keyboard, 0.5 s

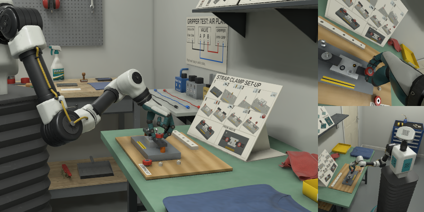R 3 389 1458, 0 100 1, 99 0 15, 24, tips 15 27 125, 24 66 126, 6 65 125, -10 42 56, -22 42 51. Base. Camera 481, 0 19 98, 100 0 0

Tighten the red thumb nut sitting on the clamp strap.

> f1 e42 x1 thumb -1 -15 3 index 1 9 2 middle 0 7 3
